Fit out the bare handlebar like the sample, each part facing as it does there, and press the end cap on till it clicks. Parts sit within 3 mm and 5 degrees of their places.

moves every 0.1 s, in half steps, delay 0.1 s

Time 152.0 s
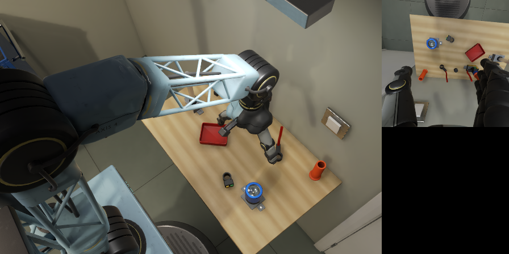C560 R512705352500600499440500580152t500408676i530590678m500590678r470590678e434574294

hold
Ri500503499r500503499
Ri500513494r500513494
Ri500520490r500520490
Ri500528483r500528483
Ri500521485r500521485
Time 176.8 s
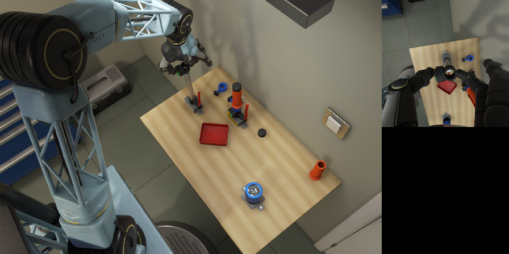C560 R462722434493598518592499539048t500463675i530596676m500534677r470595676e424586338

R500518498
R500522498498500500500
R500524498
R500524500
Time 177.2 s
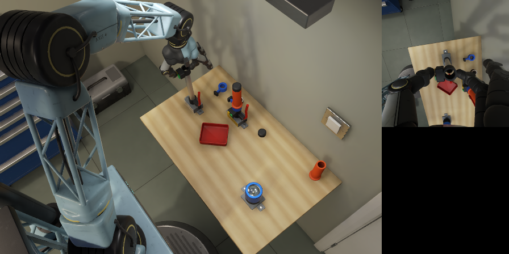C560 R462726434493598516592500539048t500463675i530596676m500534677r470595676e425587340

R500528500498500498500
R500532500495500497500
R500534502487500493500
R499532504478498489500
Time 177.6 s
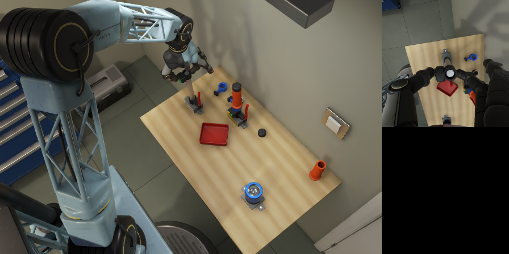C560 R462732434495599513592500540048t500463675i530596676m500534677r470595676e425590344

R497530505470498485500
R497528505466498485500
R497528503467500483500
R497530503465498482500
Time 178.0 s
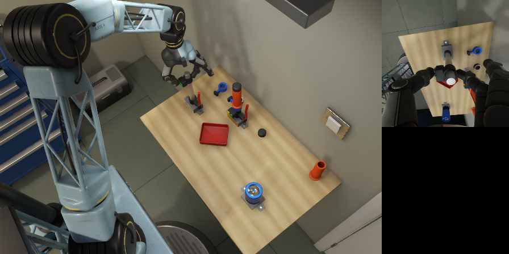C560 R462739435505599491591499541048t500463675i530596676m500534677r470595676e418597357

R494530507465498484500
R496532507465498484500
R497532505467498483500e458576571
R494532507467498483500
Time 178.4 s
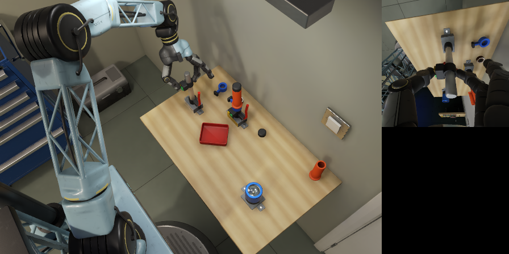C560 R462745435517593466591499542047t500464675i530596676m500534677r470595676e411611372

R495538505472498486500
R497550503478498489500
R497560503487498495500
R497566503
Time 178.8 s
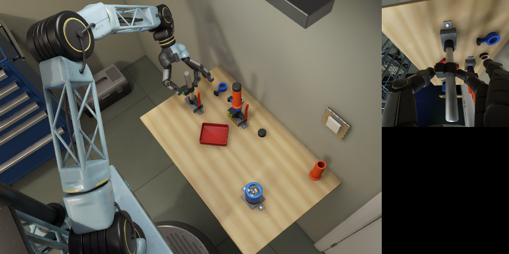C560 R461754435526582449590499543047t500464675i530596676m500534678r470595676e404627385

R500554502500500500500
R498536502
R498518502
hold
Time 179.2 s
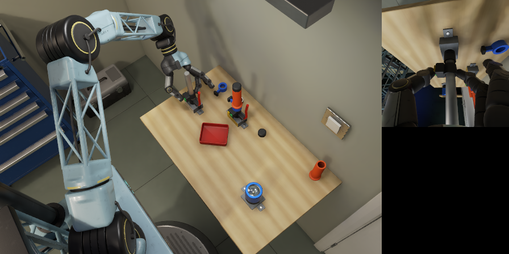C560 R461765435526581448590499543047t500464675i530596676m500534678r470595676e404635390

R497500503
hold
hold
R498502502502496500500
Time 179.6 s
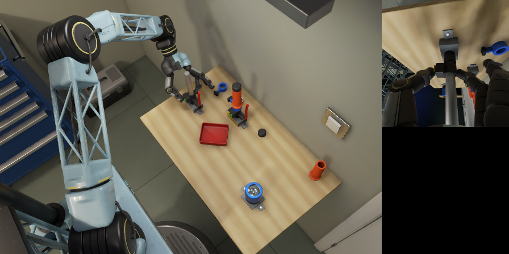C560 R461765435526581448590499543047t500464675i530596676m500534678r470595676e404636390

R498506502502494500500
R498506502
R497506503500496502500
hold
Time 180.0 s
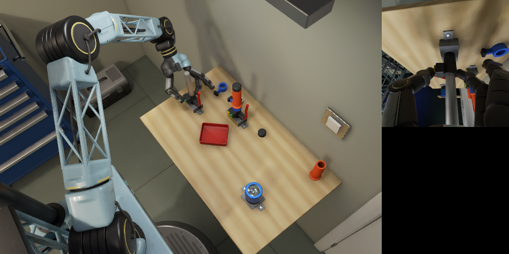C560 R461767435527581449589498545047t500464675i530596676m500534678r470595676e403636390

hold
R498498502502500500500
hold
hold
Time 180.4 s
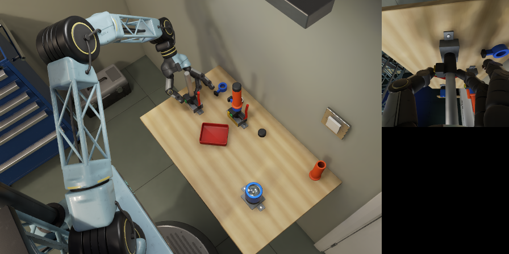C560 R461767435528581449589499546047t500464675i530596676m500534678r470595676e403636390

Rt500519495i500499500m500469490
Rt500507499m500489498
Rt500499500i500501500m500500501
Ri500501500m500501500
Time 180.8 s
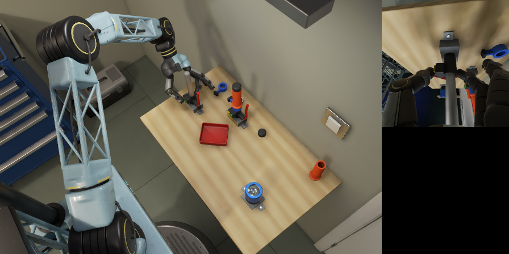C560 R461767435528582449589499546049t500463675i530594676m500535678r470595676e403636390

hold
Rt500499500m500500499
Rt500497500m500501499
Rt500493500i500509495m500505499r500510495
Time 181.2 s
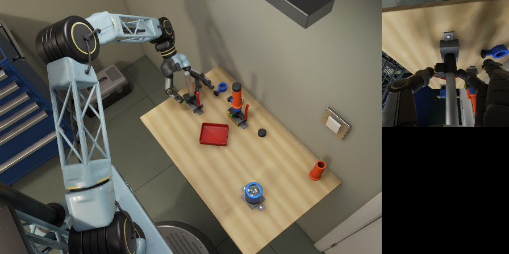C560 R461767435528582449589499546053t500462675i530596676m500538678r470595676e403636390

Ri500517491m500506500r500517491
Rt500496500i500517490m500504500r500517491
Ri500516489m500501500r500516490
Ri500513490r500514490
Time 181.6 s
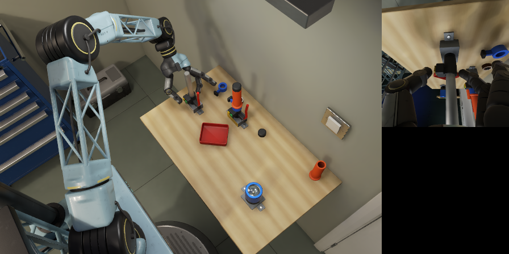C560 R461767435528582449589499546063t500456675i530612667m500543678r470611667e403636390

Ri500510492r500510492
Rr500506494
Rr500503497
R500498502i500502499
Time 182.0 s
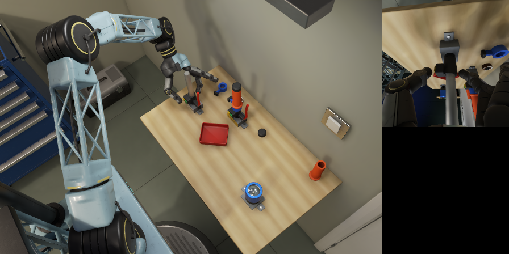C560 R461767435528582449589499546063t500456675i530623658m500542678r470623659e403636390

R496486509
R490468516500498502500
R484446525502490509500
R484426529503478515500
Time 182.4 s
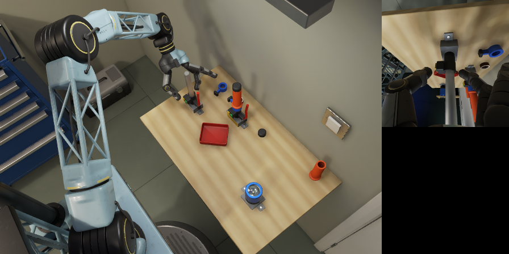C560 R459762438527582450588500548063t500456675i530624658m500542678r470624657e403635390

R490410520504468519500
R496402507505462524500
R506400493505456526500
R515402479505454526500
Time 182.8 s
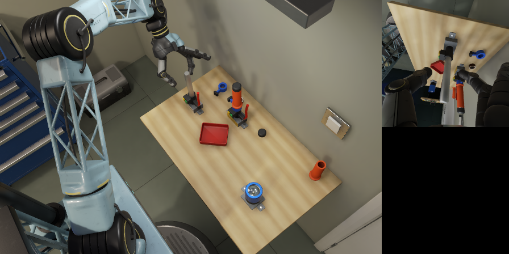C560 R457742442525588460572511569063t500456675i530624658m500542678r470624657e407620380

R527412469506452522500
R541424464508450522500
R559446472506450520500e545444434
R576466490506450518500e548466455
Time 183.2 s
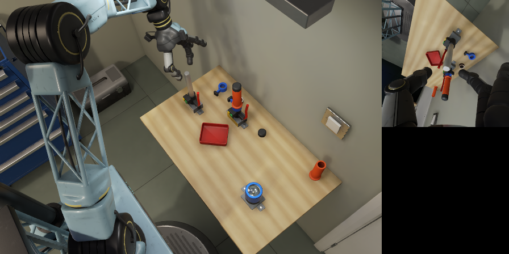C560 R464725436522594474538516591063t500456675i530624658m500542678r470624657e416601362

R579480515505448515500
R576482535507446514500
R572496548508446510500
R565516551509448508500
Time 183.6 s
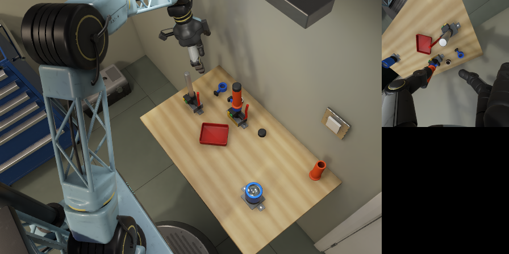C560 R481720441519597487497514599063t500456675i530624658m500542678r470624657e428597355

R553546546509448506500
R543570538511446504500
R529590527511448504500
R521598519512452503500
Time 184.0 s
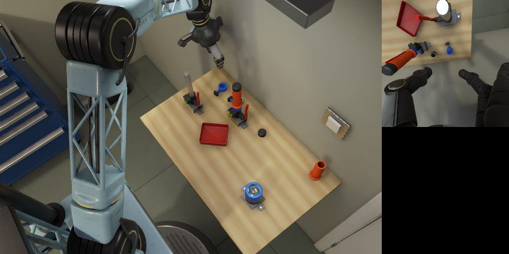C560 R492731450516599501458506590063t500456675i530624658m500542678r470624657e440602359

R514602513510458500500
R509602508509464498500
R505598505506476499500
R502594502504486499500
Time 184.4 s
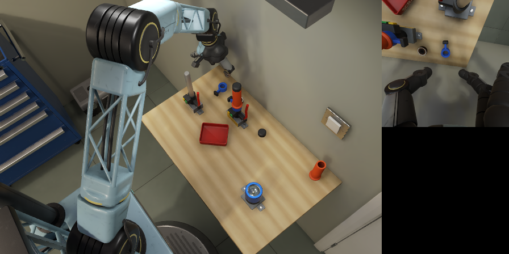C560 R495753453514598511433501574063t500456675i530624658m500542678r470624657e451609363

R502586502
R500574500502498500500
R500544498
R500514498
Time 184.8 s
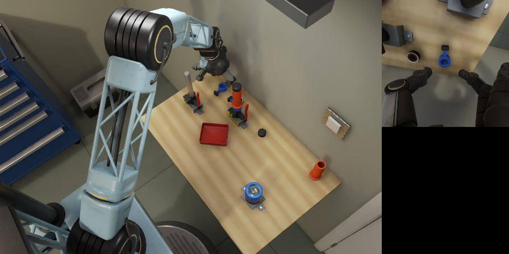C560 R495769454514598513430501571063t500456675i530624658m500542678r470624657e455618370

hold
hold
R502508498t500501500m500499500
R502518498t500504500m500495500
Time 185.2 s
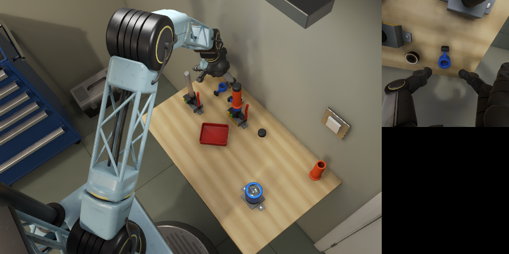C560 R495771454514598513430500571063t500456675i530624658m500542678r470624657e456619371

R502532498e499518516
R502540498t500504500m500495500
R502540498t500504500m500496500
R500534498i500501499m500495499r500499501
